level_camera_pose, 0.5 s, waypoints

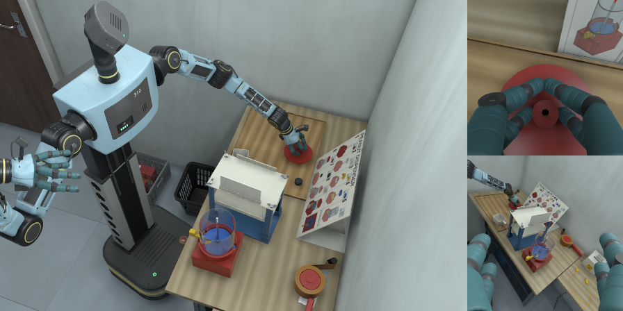R -405 857 631, 85 41 33, 48 -33 -82, 112, tips 19 -66 131, 19 66 131, -19 66 131, -19 -66 131. L 332 1430 1188, 57 82 -7, -12 0 -99, 0, tips 18 5 131, 19 -8 131, -19 -20 131, -19 21 131. Base. Camera 1480, 1 78 62, 100 -2 0
R399714408585541533548467418112t500500500i500500500m500500500r500500500 L583857547557582493488500401000t500500500i500500500m500500500r500500500 B500500500

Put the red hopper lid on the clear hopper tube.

L583852547557582493488500401000t500496499i500507498m500505499r500496499
